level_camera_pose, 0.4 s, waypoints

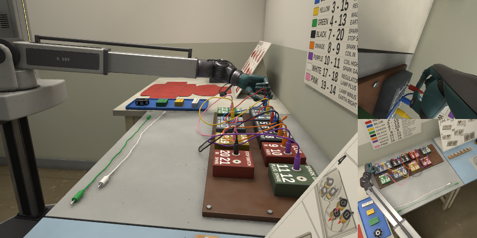R 316 241 967, 24 39 -89, 96 5 28, 0, tips 18 37 104, 21 57 103, 7 32 70, -8 29 64, -17 31 57. Base. Camera 314, -1 30 95, 100 2 0
R579560492524539411596505528000t500500500i500500500m500500500r500500500l500500500 B500500500

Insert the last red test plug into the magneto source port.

R579562492524539411596505528000t503519486i502485490m500500499r500500499
